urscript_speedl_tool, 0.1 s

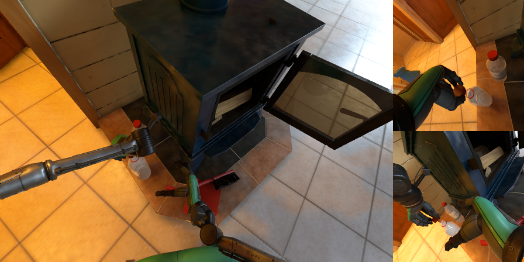R -47 590 153, -87 35 35, 39 6 92, 96, tips 15 -12 123, 21 106 124, 4 106 125, -13 107 122, -28 104 102. L -195 621 254, 1 100 0, 93 -1 -37, 24, tips 14 -26 124, 23 -63 126, 4 -66 125, -12 -58 122, -28 -60 109. Camera 978, 7 87 49, 100 -8 0

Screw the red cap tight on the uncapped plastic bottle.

speedl(in_tool([-0.002, 0.007, 0.138, -0.12, 0.01, -0.09]), a=5) # right
rq_move(0) # right
set_thumb([0.000, 0.000, 0.000]) # right
set_index([0.000, 0.000, 0.000]) # right
set_middle([0.000, 0.000, 0.000]) # right
set_ring([0.000, 0.000, 0.000]) # right
set_little([0.000, 0.000, 0.000]) # right
speedl(in_tool([0.000, 0.000, 0.000, 0.00, 0.00, 0.00]), a=5) # left
rq_move(230) # left
set_thumb([0.000, 0.000, 0.000]) # left
set_index([0.000, 0.000, 0.000]) # left
set_middle([0.000, 0.000, 0.000]) # left
set_ring([0.000, 0.000, 0.000]) # left
set_little([0.000, 0.000, 0.000]) # left
